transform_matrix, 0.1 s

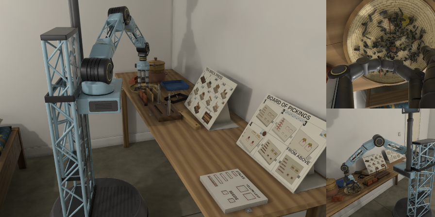R 318 766 832, -1 -7 -100, -3 -100 7, 0, tips 0 -10 157, 30 95 176, 0 8 161, -30 95 177. Base. Camera 249 -1472 1520, 9 92 -38, 100 -10 1
matrix: 1.000 -0.030 -0.005 0.318 -0.030 -0.997 -0.072 0.766 -0.003 0.072 -0.997 0.832; gripper: 0.000; thumb: 0.000 -0.010 0.157; index: 0.030 0.095 0.176; middle: 0.000 0.008 0.161; ring: -0.030 0.095 0.177
base: 0.000 0.000 0.000

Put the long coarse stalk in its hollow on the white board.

matrix: 0.977 0.211 0.019 0.324 0.212 -0.974 -0.082 0.748 0.001 0.084 -0.996 0.846; thumb: 0.000 -0.006 0.155; middle: 0.000 -0.001 0.155
